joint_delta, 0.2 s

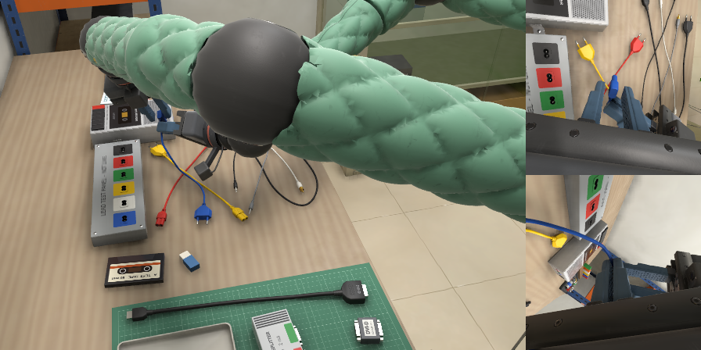R joints 99 -3 -113 83 -160 70 -28, 917 313 127, 96 14 -25, 7 74 67, 3. L joints -61 142 44 75 146 -62 141, 942 304 149, 2 -44 -90, -79 -56 25, 24. Torso joints 524. Camera 202 907 727, 48 -61 -62, -79 -61 -1

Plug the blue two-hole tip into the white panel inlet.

R500500500500500500500497 L501501498500497502501476
